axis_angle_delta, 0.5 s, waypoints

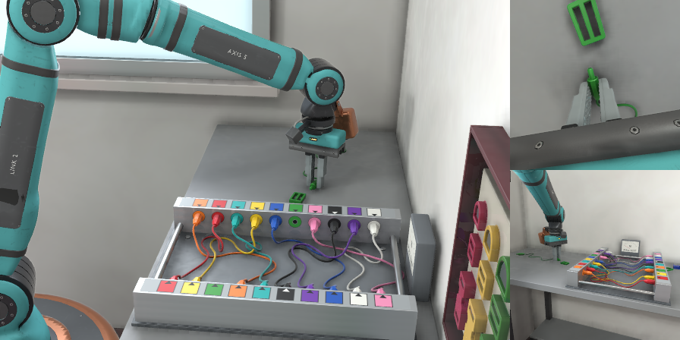R 699 234 15, 0 0 -100, -94 35 0, 12. Camera 712 -1121 651, -10 91 -41, 99 11 0

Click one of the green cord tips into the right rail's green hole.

position: -0.7 -0.3 5.1; rotation: -0.25 0.33 0.91 0.3; gripper: 0.0
